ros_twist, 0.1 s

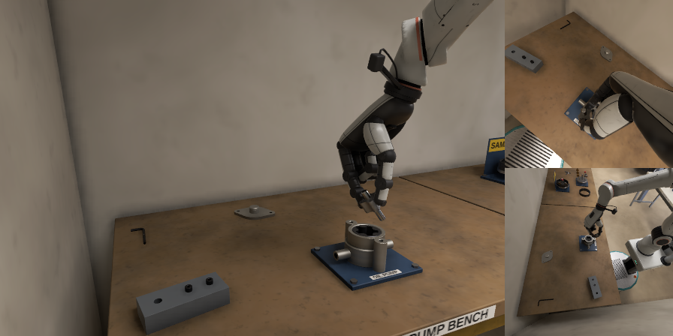R 513 -138 168, -37 18 -91, 93 8 -36, 11, tips 22 41 176, 22 81 179, 9 64 89, -14 61 79, -31 59 72. Base. Camera 64 348 399, 85 -45 -26, -47 -88 -3

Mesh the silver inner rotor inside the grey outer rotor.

twist: {linear: {x: 0.055, y: -0.049, z: 0.015}, angular: {x: 0.59, y: -0.17, z: 0.32}}
gripper: {position: 0.000}
thumb: {thumb_x: 0.000, thumb_y: 0.000, thumb_z: 0.000}
index: {index_x: 0.000, index_y: 0.000, index_z: 0.000}
middle: {middle_x: 0.000, middle_y: 0.000, middle_z: 0.000}
ring: {ring_x: 0.000, ring_y: 0.000, ring_z: 0.000}
little: {little_x: 0.000, little_y: 0.000, little_z: 0.000}
cmd_vel: {linear: {x: 0.000, y: 0.000}, angular: {z: 0.00}}
